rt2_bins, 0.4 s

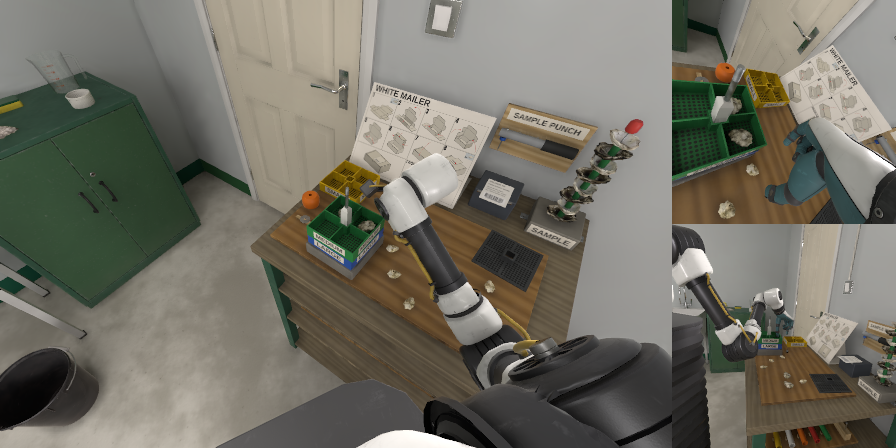R 448 -369 162, -4 -3 -100, 93 -36 -2, 44, tips 15 6 125, 15 87 126, 6 43 74, -10 40 66, -21 39 59. Base. Head -24 49. Camera 63 -37 694, 60 -26 -76, -41 -91 0

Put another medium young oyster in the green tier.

0 60 93 101 94 142 60 139 128 128 128 128 128 128 128 128 128 128 128 128 128 128 128 128 128 128 128 128
